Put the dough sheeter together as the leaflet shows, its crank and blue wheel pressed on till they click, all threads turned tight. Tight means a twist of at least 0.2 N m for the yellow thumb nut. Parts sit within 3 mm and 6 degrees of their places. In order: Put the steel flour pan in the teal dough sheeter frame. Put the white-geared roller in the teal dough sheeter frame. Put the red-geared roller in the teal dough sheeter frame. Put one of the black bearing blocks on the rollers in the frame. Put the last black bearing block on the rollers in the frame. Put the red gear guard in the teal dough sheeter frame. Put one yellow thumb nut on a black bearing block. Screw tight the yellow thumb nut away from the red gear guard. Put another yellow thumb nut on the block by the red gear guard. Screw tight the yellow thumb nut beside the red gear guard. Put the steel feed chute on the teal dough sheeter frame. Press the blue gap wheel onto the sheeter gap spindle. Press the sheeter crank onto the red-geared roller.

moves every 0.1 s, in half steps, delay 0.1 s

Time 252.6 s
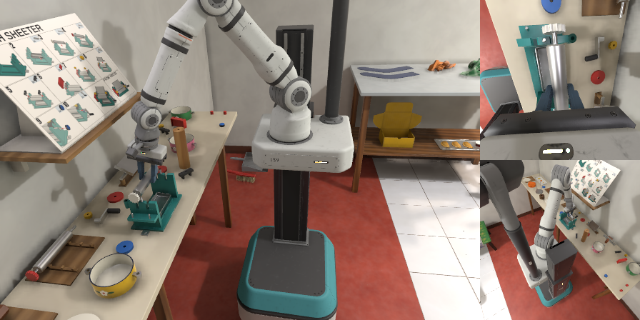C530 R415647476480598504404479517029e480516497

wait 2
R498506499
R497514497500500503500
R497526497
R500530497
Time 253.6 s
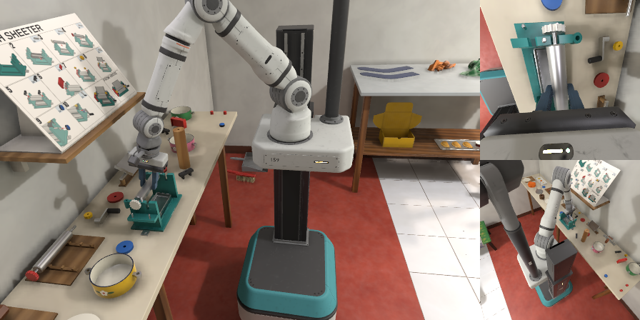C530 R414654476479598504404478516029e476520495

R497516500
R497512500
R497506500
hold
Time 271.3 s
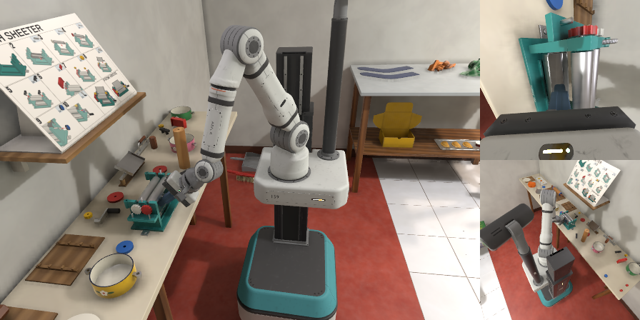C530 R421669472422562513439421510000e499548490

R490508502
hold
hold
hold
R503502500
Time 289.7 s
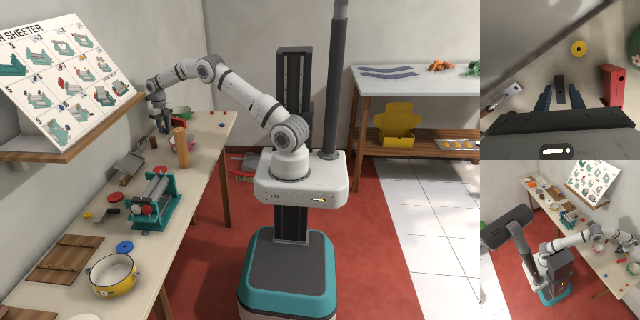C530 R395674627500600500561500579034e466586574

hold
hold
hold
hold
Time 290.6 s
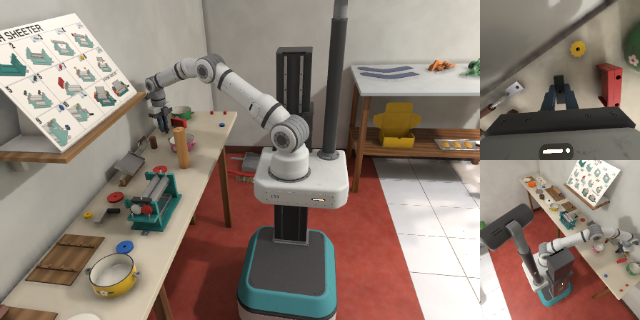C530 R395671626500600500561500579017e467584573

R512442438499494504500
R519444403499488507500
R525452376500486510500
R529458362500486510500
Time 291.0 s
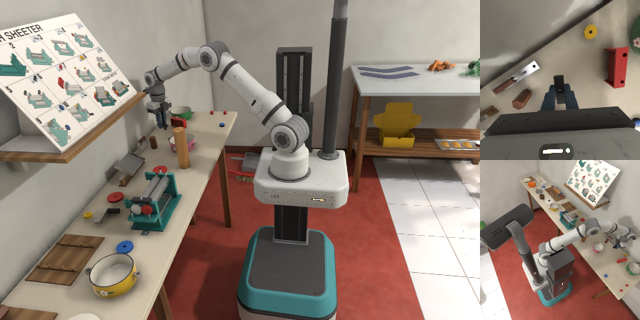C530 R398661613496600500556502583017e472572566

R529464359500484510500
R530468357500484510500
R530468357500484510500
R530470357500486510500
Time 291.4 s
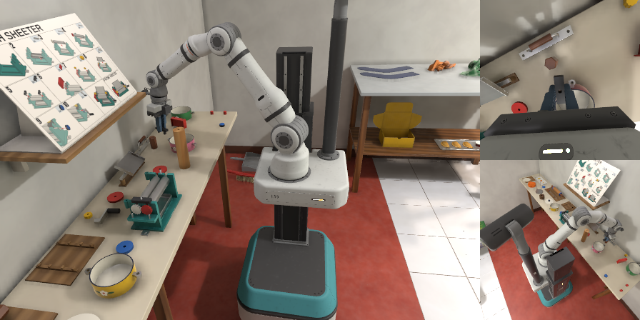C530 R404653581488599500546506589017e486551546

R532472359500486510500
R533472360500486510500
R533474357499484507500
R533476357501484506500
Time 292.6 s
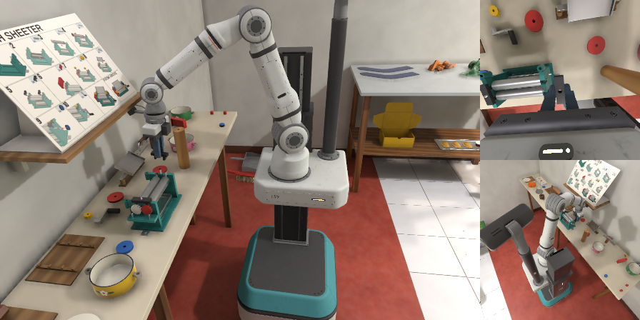C530 R420640501493600500520501598017e508539517

R504524447500496490500
R503528474499498494500
R499518492
R498510499
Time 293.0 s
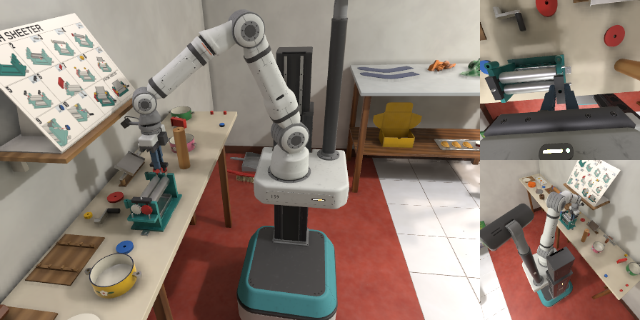C530 R421644491500600500517500599017e501542513

hold
hold
R500498500
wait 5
R500502500
R502504501
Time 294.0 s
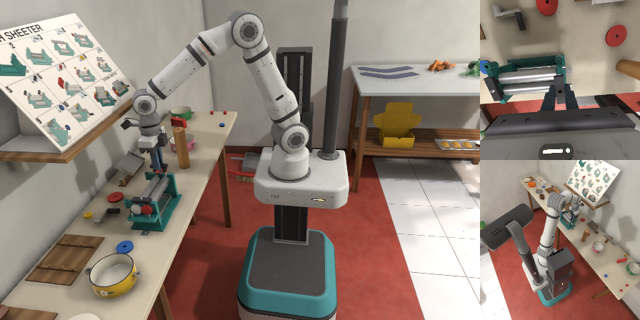C530 R421645491500600500517500599017e501542513

R502508501
R502510501
R500512500
R500512500
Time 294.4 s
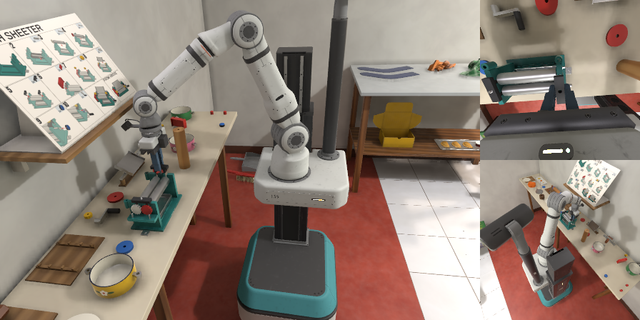C530 R421646491500600500517500599017e501542512

R500512500
R500512500
R500514500
R500516500
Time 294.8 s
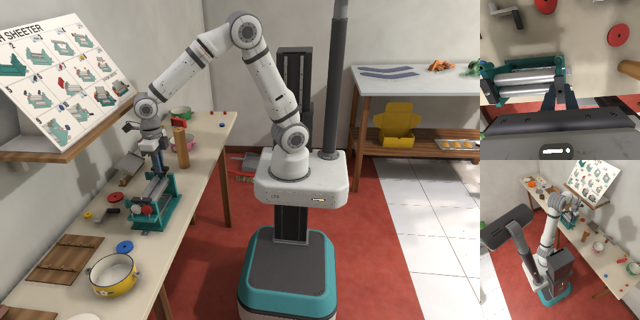C530 R421648492500600500517500599017e500542512

R500512500
R500512500
R498512499
R500508500
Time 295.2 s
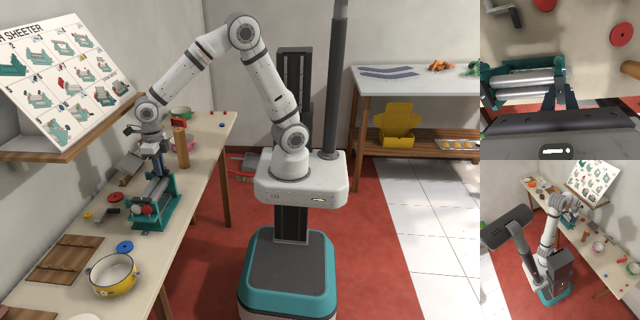C530 R421651492500600500517500599017e498543512

hold
R500504500500500500500
hold
hold
R500500500
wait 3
R500500500500500500540
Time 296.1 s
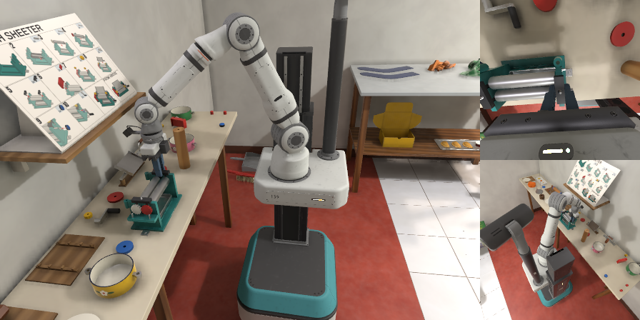C530 R421651492500600500517500599017e498543512

R500500500500500500540
R500500500500500500540
R500500500500500500540
R500500500500500500540
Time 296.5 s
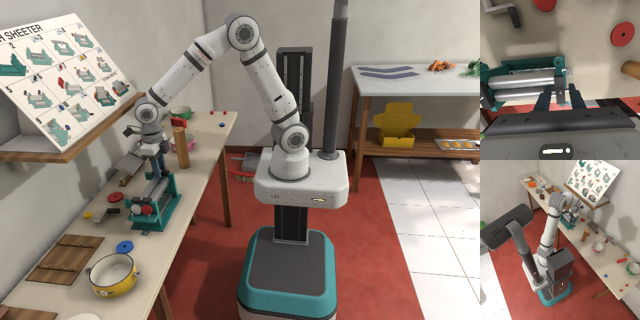C530 R421652492500600500517500599039e498543512

R500500500500500500540
R500500500500500500540
R500500500500500500540
hold
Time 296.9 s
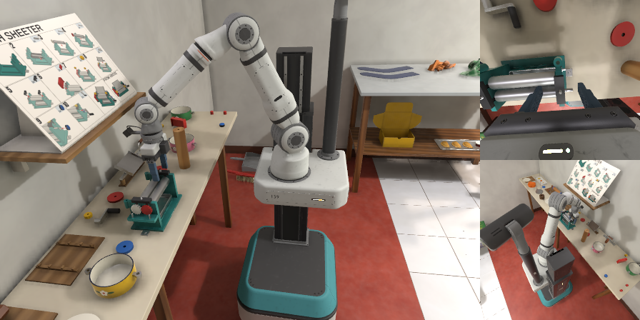C530 R421652492500600500517500599075e498543512

hold
hold
hold
R500496500
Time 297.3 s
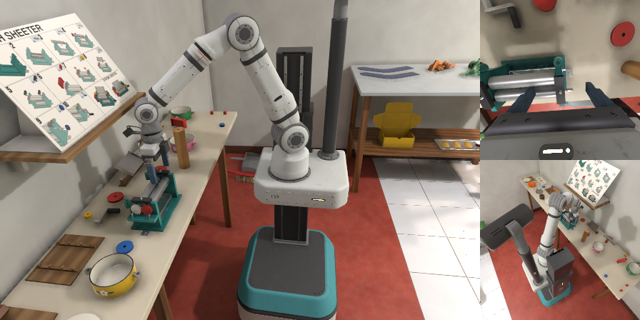C530 R421652492500600500517500599101e498543512

R500486500
R499474502
R494460511500502503500
R487452528501504508500
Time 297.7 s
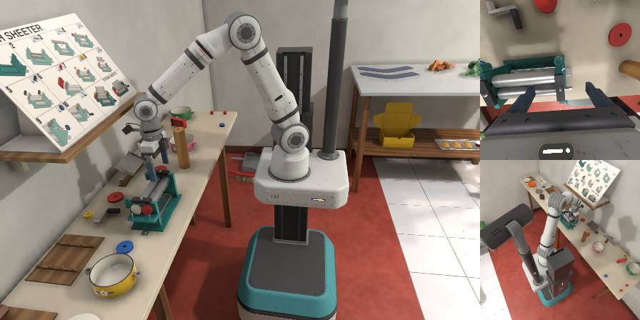C530 R421647492500600500517500599101e500542513

R477460561502510520500
R464474592500516528500
R456492619498522534500
R455500633496526533500
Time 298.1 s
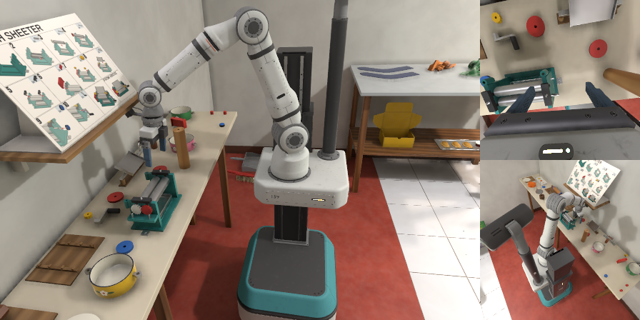C530 R416641505486599501524503597101e505540517

R460506640495530529500
R466508642491536524500
R476512642489542514500
R483512643487546507500
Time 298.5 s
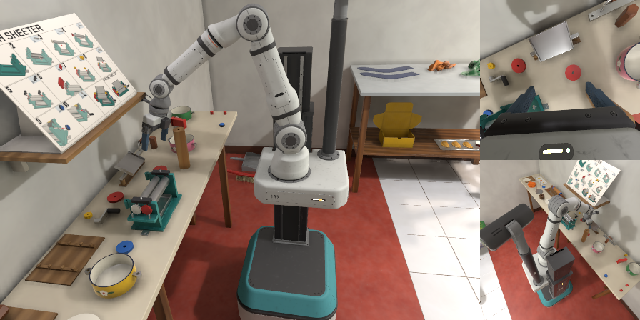C530 R408642533468595501544514589101e508539524

R490514641486548499500
R497514638482550493500
R499516635483552489500
R502518635484554487500
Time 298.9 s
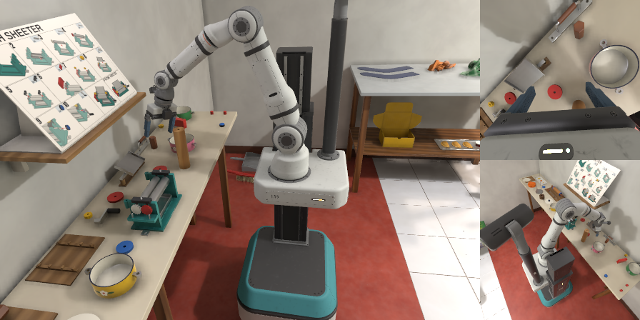C530 R407645564471596500574522564101e500542536

R503518633486556486500
R503520633487556487500
R503520633488556486500
R503520633490556487500
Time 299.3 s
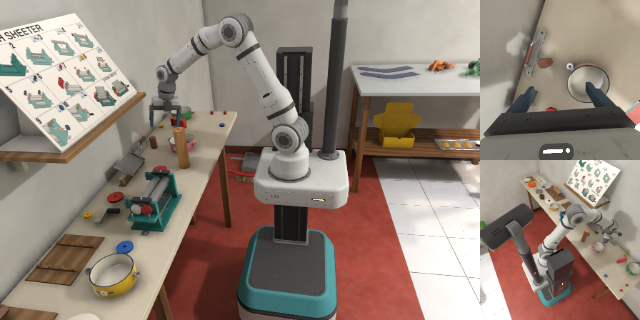C530 R408649591480598500594519529101e491549549

R503518633491558485500
R503518633493558487500
R503520633494556485500
R503520631496556486500
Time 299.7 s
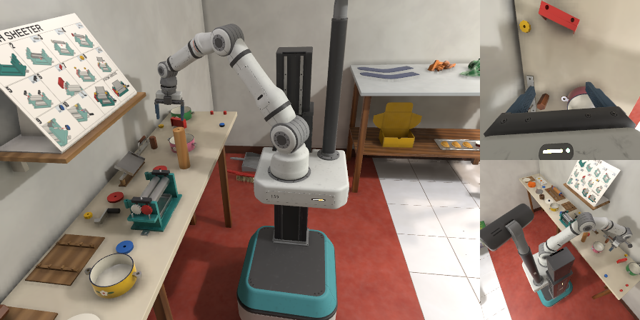C530 R409653618490599500599510489101e483561564

R502518622497552487500
R503514608499546489500
R502510587499538492500
R503508564501528493500
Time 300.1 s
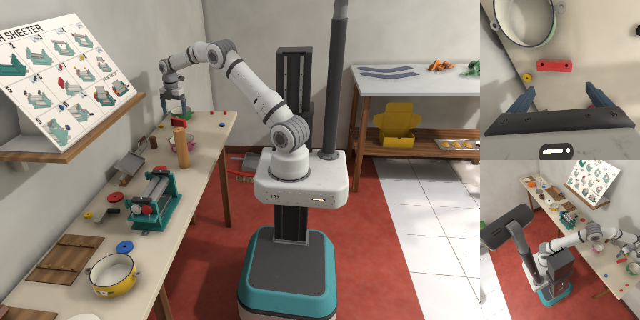C530 R410656638498600500592502460101e478573575

R500506541501518496500
R500502523501510498500
R500500510
hold
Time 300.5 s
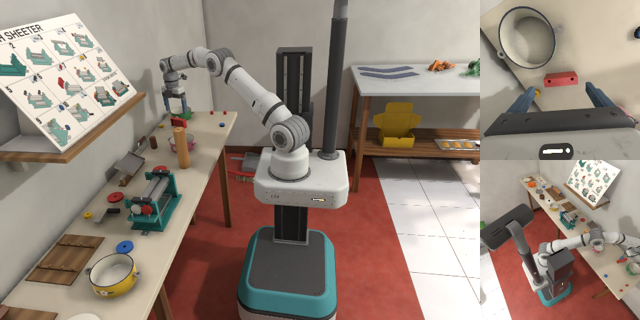C530 R410657646500600500586500449101e475582582

hold
hold
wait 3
R500510497
R501522498501498498500
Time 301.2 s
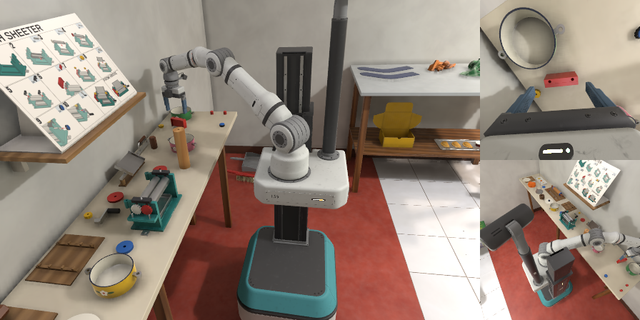C530 R410657646500600500586500449101e475582582

R503538497
R503550497500496500500
R503556497
R500550500
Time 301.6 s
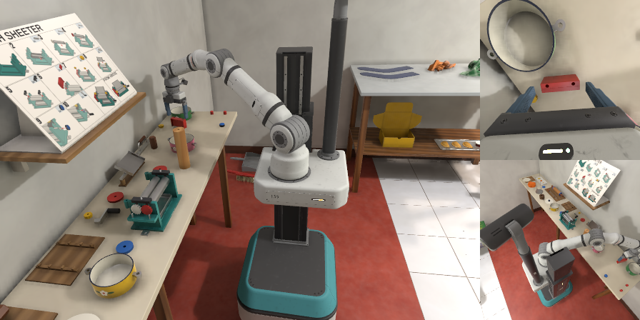C530 R410665645500600500587500451101e475583582

R500538500
R500524500
R501512498
hold
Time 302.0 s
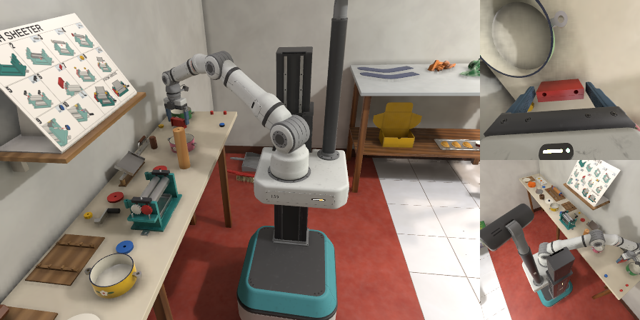C530 R410672646500600500587500451101e474585583

hold
hold
R500500500500500500471
hold
hold
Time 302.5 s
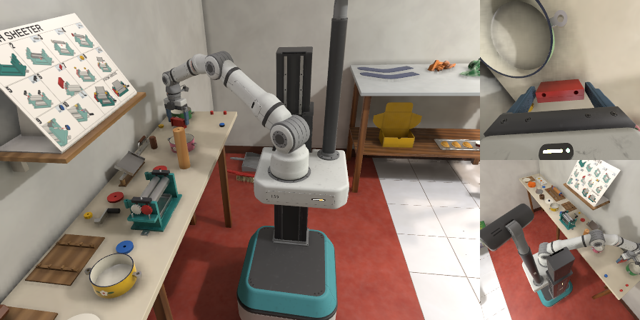C530 R410673645500600500587500451094e474585583

hold
hold
hold
R498492499
R498480499
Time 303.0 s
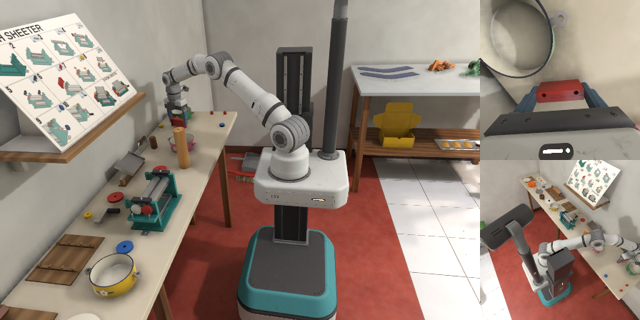C530 R410673645500600500587500451084e474585583

R500464490500494500500
R503452471500484500500
R504448441500470503500
R505452411499454504500
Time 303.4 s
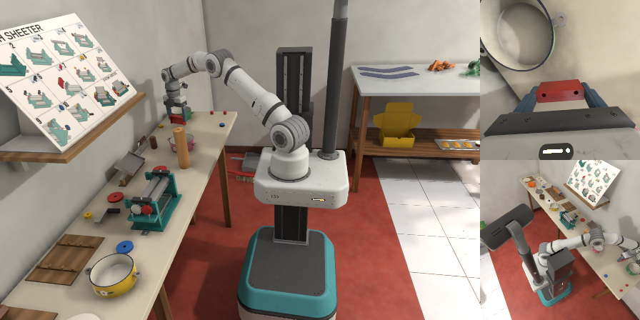C530 R410667643500600500589500455084e475582581

R507460390499442507500
R505468379499436507500
R505474376501434506500
R505476376501434506500
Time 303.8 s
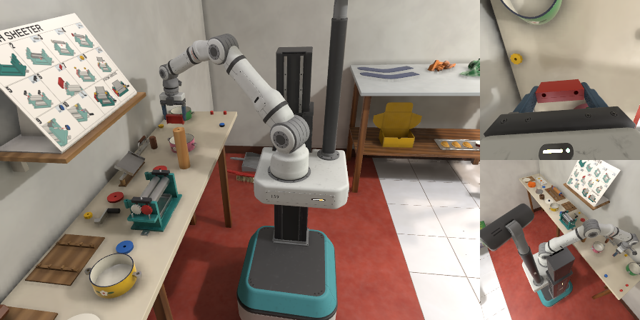C530 R411658620495600500600505496084e482562564

R507476377502434507500
R507476377504434508500
R507476377504434508500
R507474377504436508500
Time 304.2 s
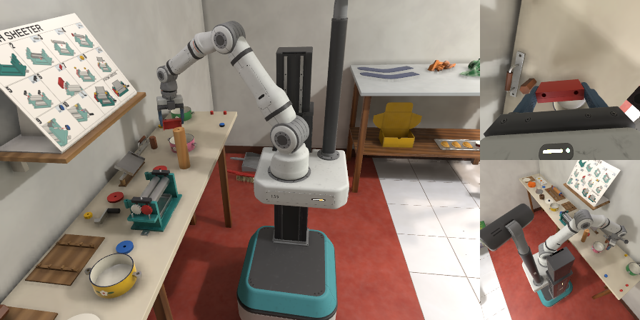C530 R412654599491600499593508536084e487553554

R507474377505436507500
R507474377505434507500
R507476377505434507500
R508474378507436508500
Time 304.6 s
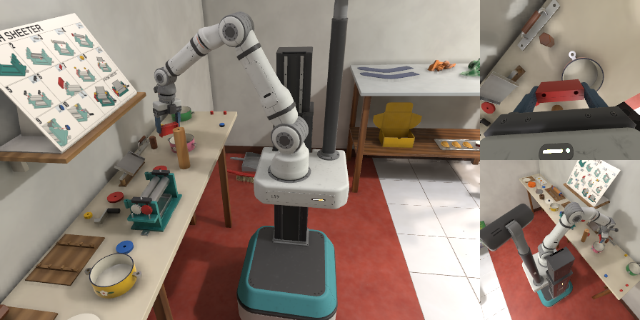C530 R413649574487599498567510573084e495545541

R508474375508436506500
R508476375508436506500
R508478375509436505500
R511478375509436505500
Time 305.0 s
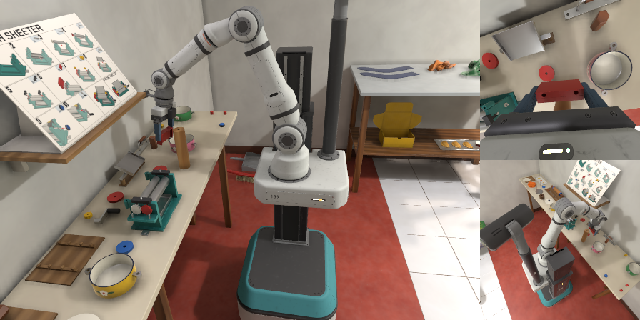C530 R414644549483599498528507596084e504540530

R510478372510436503500
R512480374509438502500
R510484372510438500500
R510486372510438498500
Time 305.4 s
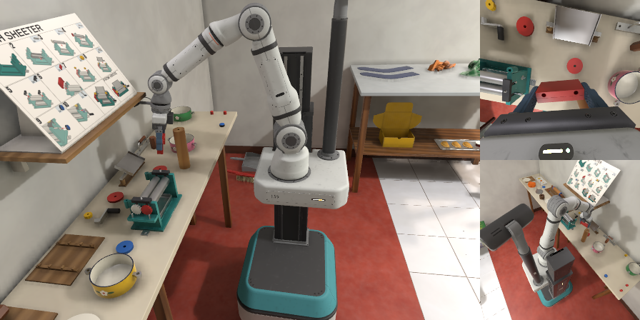C530 R417639520482598497479499598084e510538521

R509486371510438498500
R506486371509440495500
R503488369508440493500
R497490369509440492500
